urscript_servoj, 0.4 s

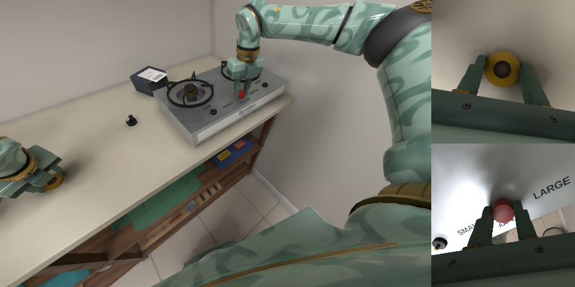R joints 117 45 -107 83 -110 103 4, 578 -296 94, 0 1 -100, -1 -100 -1, 29. L joints 124 58 -129 117 -138 87 83, 509 353 16, 28 29 -92, 72 -70 0, 49. Torso joints 245. Base. Camera 175 -28 410, 55 -23 -80, -38 -93 0
servoj([2.0503, 0.7840, -1.8684, 1.4464, -1.9243, 1.8024, 0.0749]) # right
rq_move(188) # right
servoj([2.1685, 1.0065, -2.2468, 2.0384, -2.4035, 1.5258, 1.4527]) # left
rq_move(142) # left
set_torso([0.245])
set_base([0.000, 0.000, 0.0000])

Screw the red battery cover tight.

servoj([2.0085, 0.7848, -1.8116, 1.4399, -1.9756, 1.8441, 0.9336]) # right
rq_move(215) # right
servoj([2.1630, 1.0049, -2.2471, 2.0346, -2.4039, 1.5219, 1.4542]) # left
rq_move(172) # left
set_torso([0.246])
set_base([0.000, 0.000, -0.0001])
